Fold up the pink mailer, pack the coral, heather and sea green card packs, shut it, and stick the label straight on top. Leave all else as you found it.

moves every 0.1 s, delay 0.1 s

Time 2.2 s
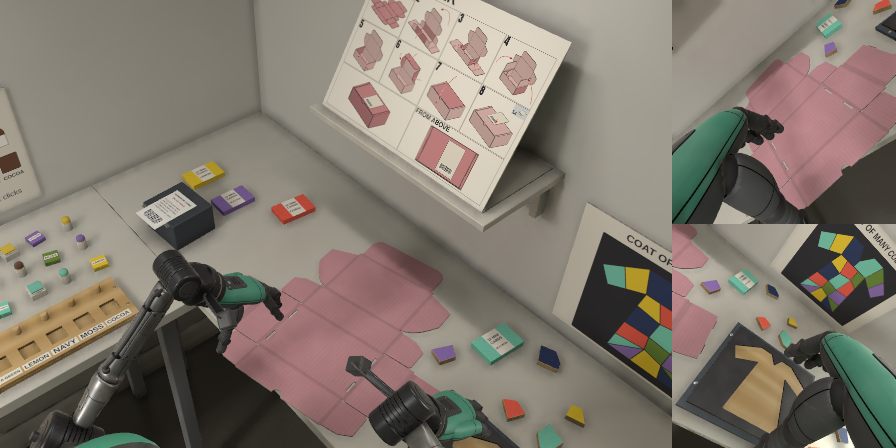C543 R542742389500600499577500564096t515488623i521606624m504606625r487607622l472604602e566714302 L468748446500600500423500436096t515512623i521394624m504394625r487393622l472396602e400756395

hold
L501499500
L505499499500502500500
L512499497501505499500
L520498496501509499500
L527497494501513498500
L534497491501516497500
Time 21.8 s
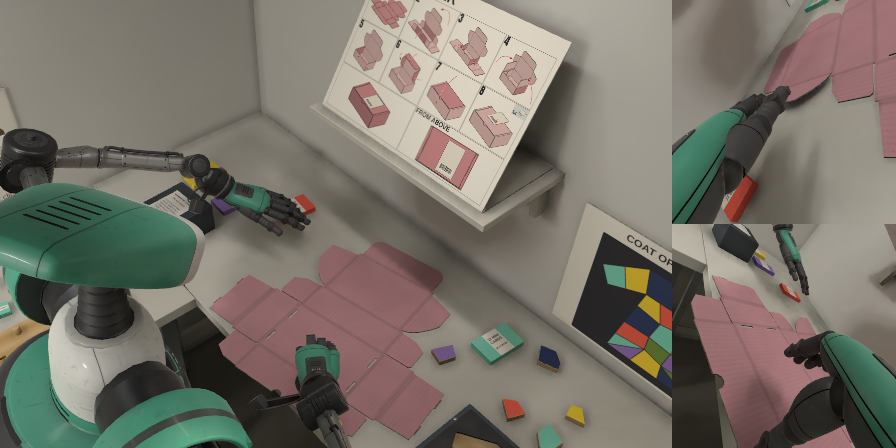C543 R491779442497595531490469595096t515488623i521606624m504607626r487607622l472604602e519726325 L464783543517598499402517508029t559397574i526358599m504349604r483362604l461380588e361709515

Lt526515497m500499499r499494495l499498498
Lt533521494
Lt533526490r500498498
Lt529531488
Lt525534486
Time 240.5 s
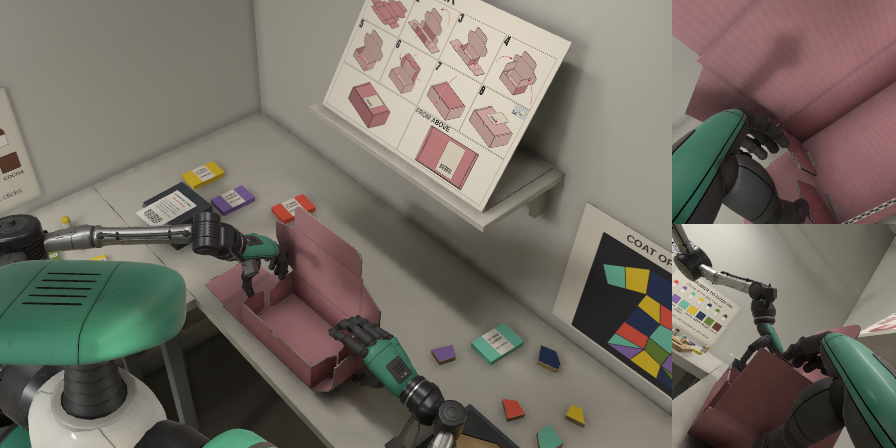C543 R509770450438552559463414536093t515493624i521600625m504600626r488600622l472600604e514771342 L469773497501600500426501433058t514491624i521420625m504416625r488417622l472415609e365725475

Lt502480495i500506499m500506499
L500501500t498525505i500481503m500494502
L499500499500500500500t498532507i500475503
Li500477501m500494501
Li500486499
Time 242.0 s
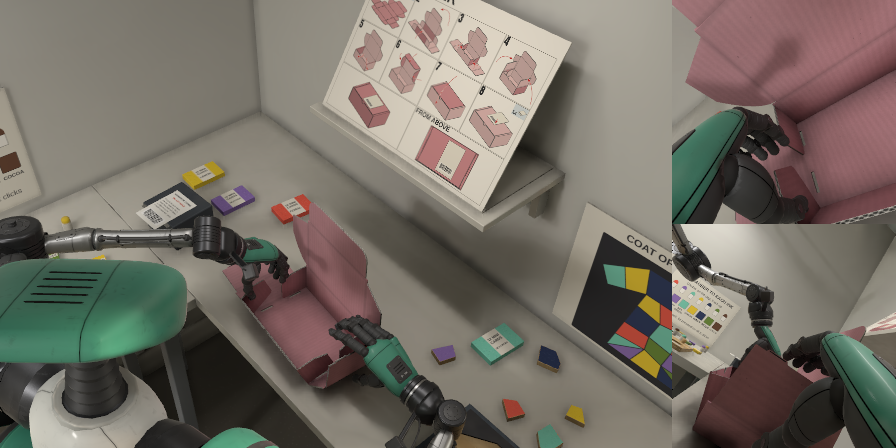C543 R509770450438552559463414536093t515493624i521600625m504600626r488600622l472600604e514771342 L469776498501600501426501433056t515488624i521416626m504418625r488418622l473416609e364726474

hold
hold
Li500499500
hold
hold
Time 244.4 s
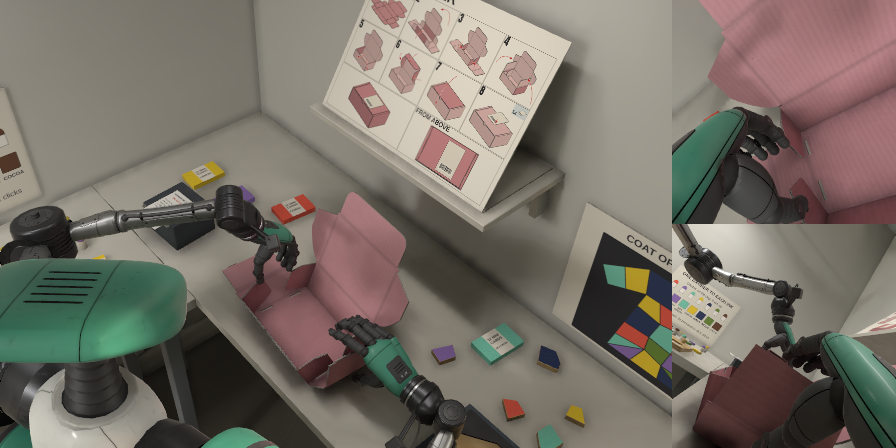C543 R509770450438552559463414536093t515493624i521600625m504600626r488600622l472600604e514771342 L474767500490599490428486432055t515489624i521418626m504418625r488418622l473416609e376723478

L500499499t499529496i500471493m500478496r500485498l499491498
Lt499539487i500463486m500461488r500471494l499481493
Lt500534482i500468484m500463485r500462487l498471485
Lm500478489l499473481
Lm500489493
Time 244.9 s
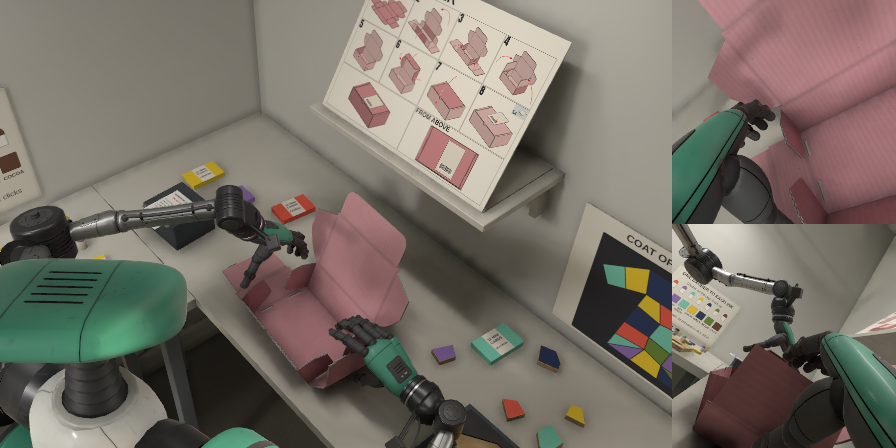C543 R509770450438552559463414536093t515493624i521600625m504600626r488600622l472600604e514771342 L474767500490599490428486432096t515534609i521372609m504374611r488378611l471386595e376723478

L500500500t500502497i500498498r500491494l500492492
hold
L501501500t500495505i500507506m500506506r500506505l501505505
L501502501t500489510i500512510m500512510r500513510l501505505
L502503501t500489509i500512510m500512510r500513509l501505505
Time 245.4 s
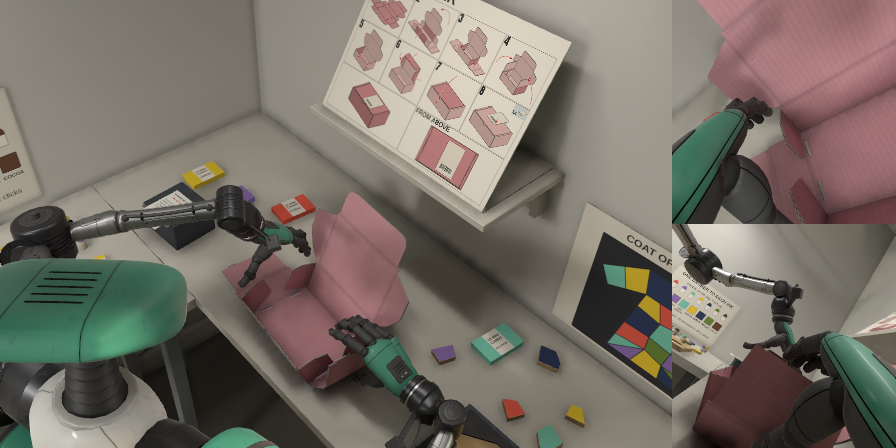C543 R509770450438552559463414536093t515493624i521600625m504600626r488600622l472600604e514771342 L474768500490599490428486432096t515533609i521374611m504373612r488374609l471382591e376723478

L502503502t500490506i500506504m500506504r500505504l500504503
L502503501t501496503m500501500r500502502
L501503501t500497501i500506502m500503500
L502504501t500507496i500502502m500503502
L502504502t500502499m500502502
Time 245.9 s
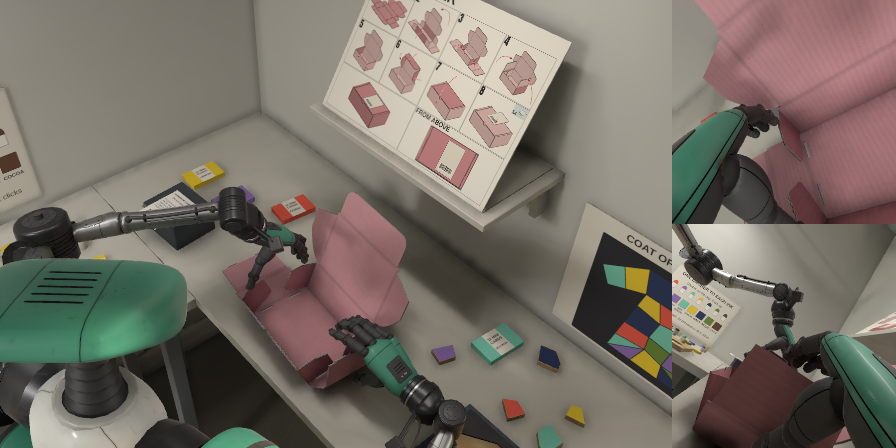C543 R509770450438552559463414536093t515493624i521600625m504600626r488600622l472600604e514771342 L475770501490599490428486432096t515523617i521386619m504384619r488384617l472387596e377724478

Lt500497502i500498499m500499500
Lt500483506i500508502m500504500
Lt500500499i500501500m500501500
Lt500501500m500499500
L500500500t500492503i500503501m500501501
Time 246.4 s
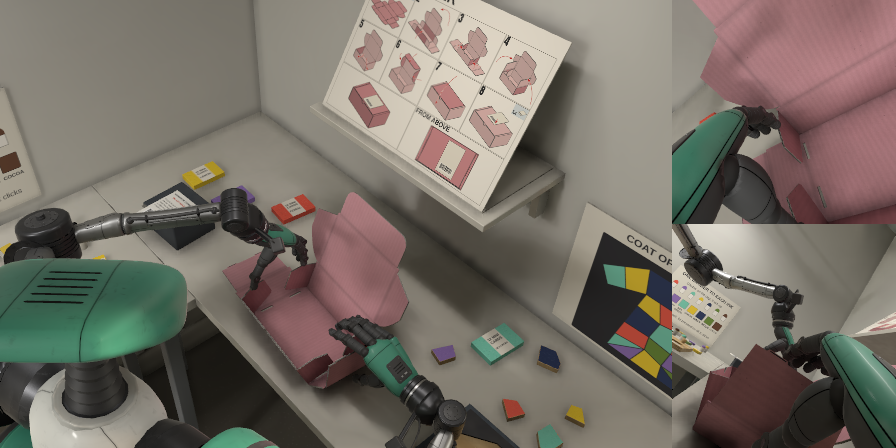C543 R509770450438552559463414536093t515493624i521600625m504600626r488600622l472600604e514771342 L475770501490599490428486432096t515518619i521388620m504386620r488384617l472387596e378724477

Lt501477506i500510503m500506501
L501502501t500504498i500498499m500499500
L501504501i500493498
L501506501i500491497
L500506500i500495499m500499500
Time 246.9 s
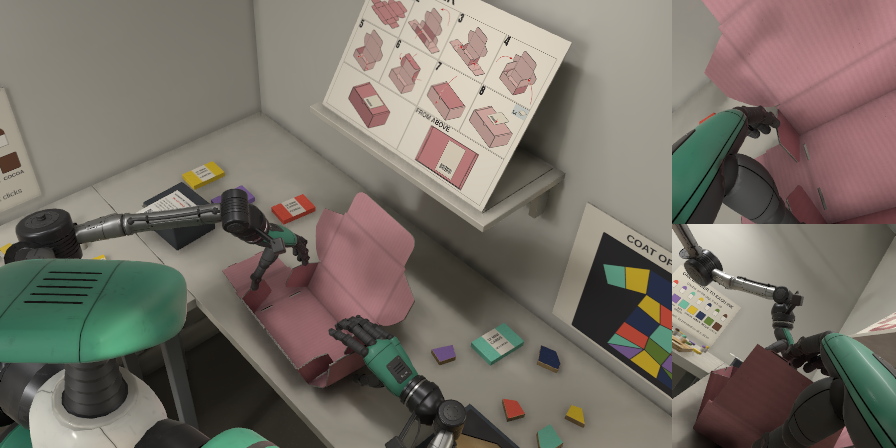C543 R509770450438552559463414536093t515493624i521600625m504600626r488600622l472600604e514771342 L476771501490599491428486432096t515518619i521385619m504385620r488384617l472387596e378725477

L498506499
L496505498i500501501
R500499500 L494505496i500504501
L493505495i500505502
L491506494500500501500i500507503
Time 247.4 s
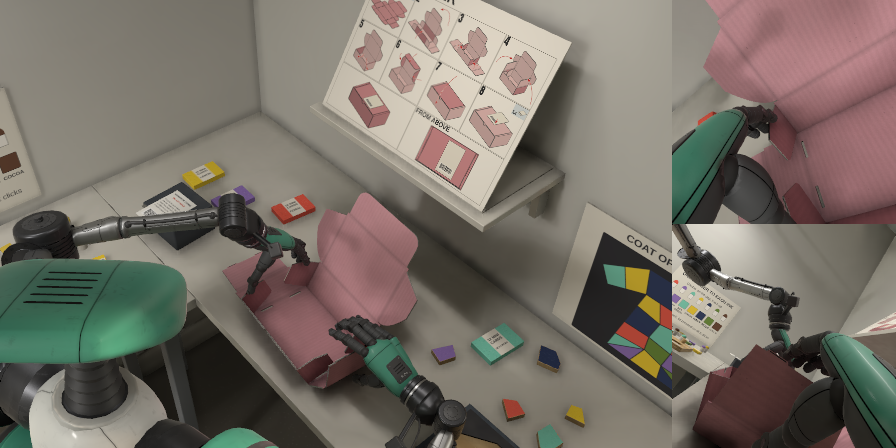C543 R509770450438552559463414536093t515493624i521600625m504600626r488600622l472600604e514771342 L475773500491599491428488432096t515521618i521379616m504384620r488384617l472387596e377725477

L490508493500500500500i500509504
L490509493500500500500i500510504m501501500
L490510494i500511504
L492510496499500502500i500511504
L495510497i500509504
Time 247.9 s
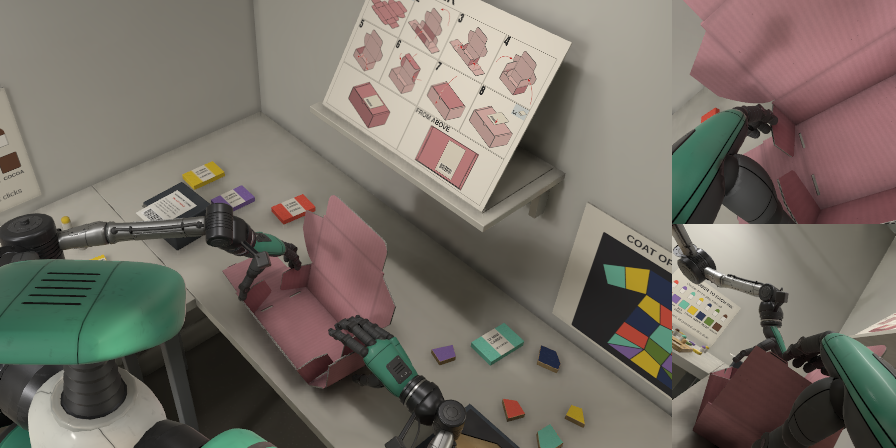C543 R509770450438552559463414536093t515493624i521600625m504600626r488600622l472600604e514771342 L471774498494600495427492432096t515522618i520384617m504385620r488384617l472387596e371726476

Li501507504
hold
Li503500501m499500500
Li503498500
Li504497499
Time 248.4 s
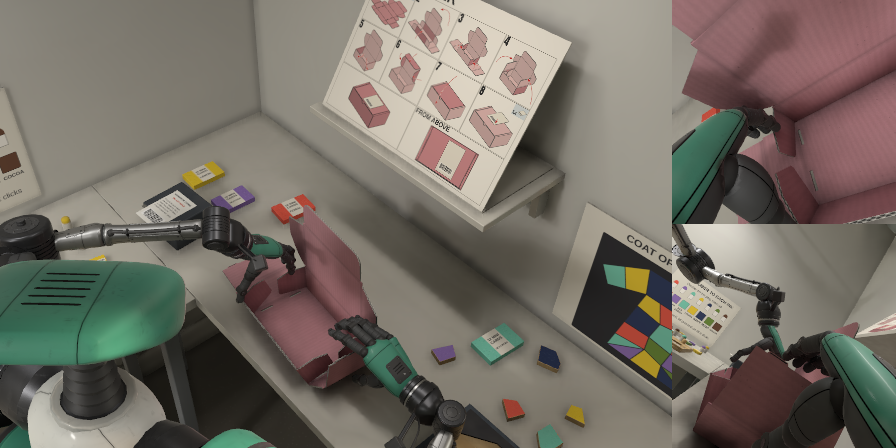C543 R509770450438552559463414536093t515493624i521600625m504600626r488600622l472600604e514771342 L470774497495600495427493432096t515521618i519392621m504385620r488384617l472387596e369726476

L499508500t500504498i504490495m500495497r500495496l500496497
L497508498t499505497i503493495
L496509497499500501500t498504497i503493495l500497497
L497509498502500498500t500502498r500499499l500499499e494499499
L498509499503500497500
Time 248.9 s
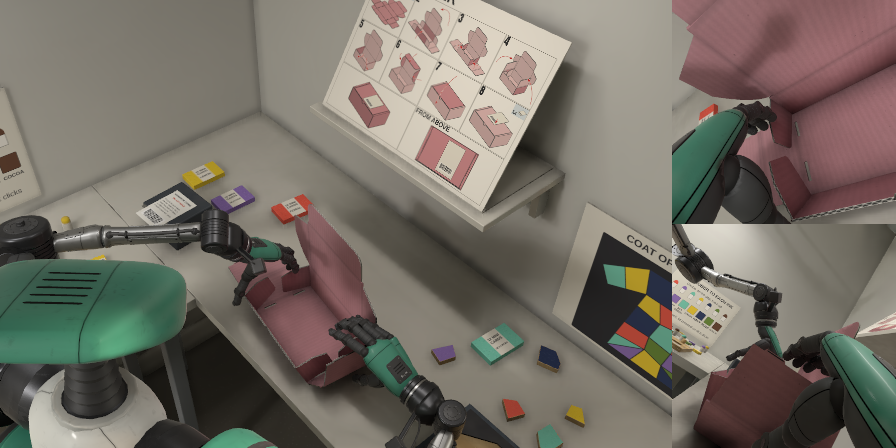C543 R509770450438552559463414536093t515493624i521600625m504600626r488600622l472600604e514771342 L469776497495600496428493431096t514526615i522378614m504380617r488379613l472384593e368727475

L499509499504500496500
L499508499504500496500i501502502
L499508499504500496500i501503502
L499507500503501497500i500504503
Li500505503
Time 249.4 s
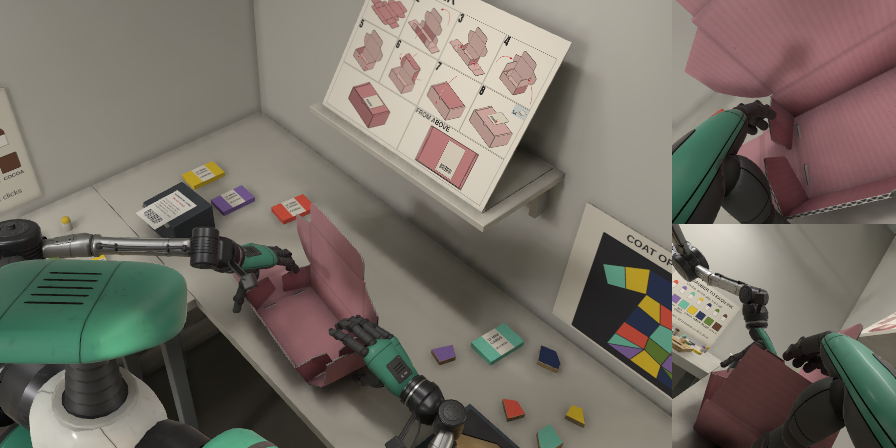C543 R509770450438552559463414536093t515493624i521600625m504600626r488600622l472600604e514771342 L469779496505600504428506431096t515527614i523377613m504380617r488379613l471383592e363727474

Li499505503
L500503500499500501500i499506503
Li499506504
Li500506504
Li500506503
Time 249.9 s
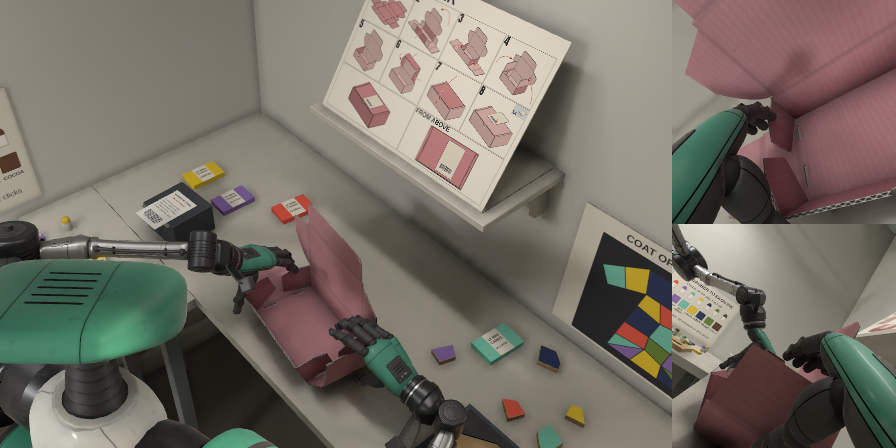C543 R509770450438552559463414536093t515493624i521600625m504600626r488600622l472600604e514771342 L469779496506600506427509432096t515527614i521378615m504380617r488379613l471383592e362728473

Lt500497502i500508505m500504503r500503502l500503502
L501502501t500491505i500512507m500509506r500509506l500508506
L502500502t500489507i500516509m500513507r500512508l500510508
L503501503i500518509m501514506r500512506l500510508
L502502502t501495503i500513506m501512503r500511503
L501503502498500503500i499512505m501505501r500505501l501504503
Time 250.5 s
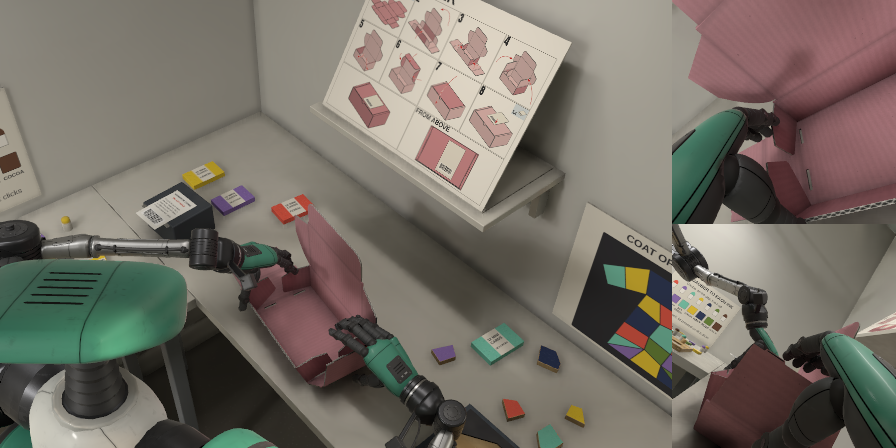C543 R509770450438552559463414536093t515493624i521600625m504600626r488600622l472600604e514771342 L470778498507600506427509432096t514517621i522387621m503393625r488393621l471394601e363728474

L501502502i499508503m500504500r500504501l501503502
L502497502t500480505i499507502m500504501r500504500l501504502
L502497502t501461504i499516503m500510501
L502498502499500500500t502450500i499523503m500513501
L502499502t500511498i500494498m500497499r500498500l499497499
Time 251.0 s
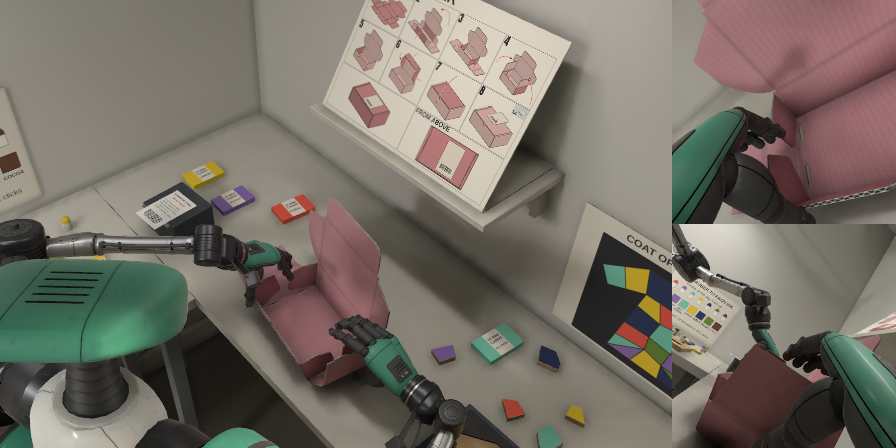C543 R509770450438552559463414536093t515493624i521600625m504600626r488600622l472600604e514771342 L471778498504600504427506432079t515497626i520405627m504402626r488400621l473402605e365728474

L502499502t499528497m500495499
Lt499533495i501485497
Lt500511498m500498500
L500499500t500499500
hold
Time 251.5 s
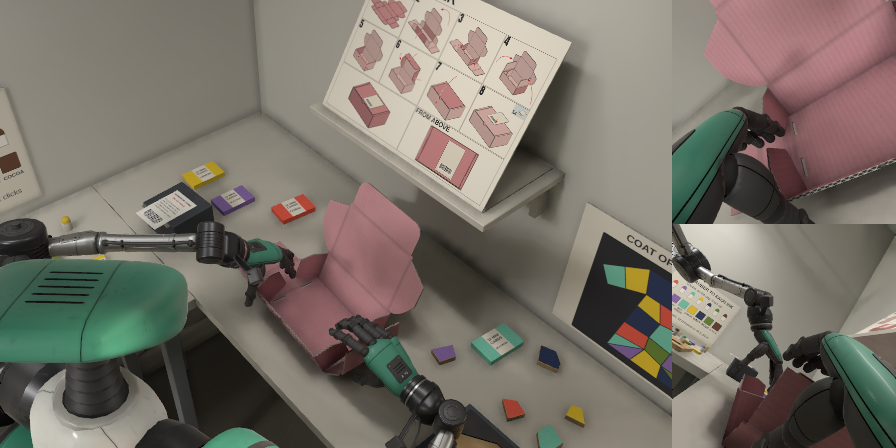C543 R509770450438552559463414536093t515493624i521600625m504600626r488600622l472600604e514771342 L471778499504600504427505432096t515512623i521399625m504398625r488398621l472399604e366728474

Lm500501500
hold
L500499499
hold
hold
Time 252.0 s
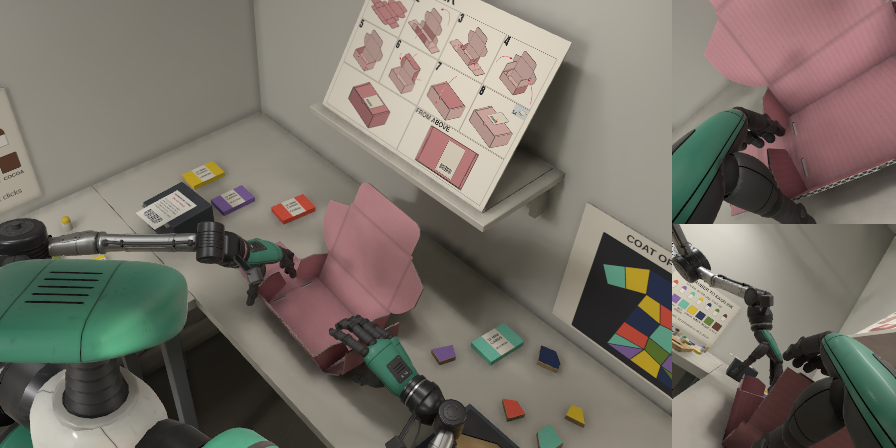C543 R509770450438552559463414536093t515493624i521600625m504600626r488600622l472600604e514771342 L472777499504600504427505432093t515507624i521399625m504399625r488398621l472399604e366728474

hold
hold
R496497497495506500500t500504500i500496500m500498499r500498500l500498501 L499485500t500503499i500498499m500498500r500498500l500499499
R492494495491513500500t500509500i500491500m500493499r500492500l500493503 L499472501499500500500t500508497i500492497m500492499r500492499l500494496
R490492492488517500500t500512500i500487500m500489500r500488500l500491504 L498469502497500497500t500513494i500487494m500487495r500487495l501492495
